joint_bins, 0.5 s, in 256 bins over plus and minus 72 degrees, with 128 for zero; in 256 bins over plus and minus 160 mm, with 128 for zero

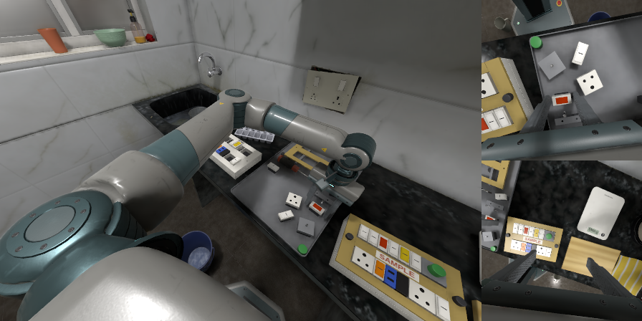R joints 107 70 -80 123 -70 108 -123, 440 -383 1090, 0 0 -100, 0 -100 0, 128. L joints 87 14 -92 109 -94 89 81, 499 -25 879, 0 0 -100, 25 97 0, 57. Torso joints 660. Base. Camera 123 42 1387, 59 39 -71, 55 -84 0

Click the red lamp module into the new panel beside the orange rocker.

128 128 128 128 128 128 128 255 129 128 129 129 128 128 128 71 128 128 128 128
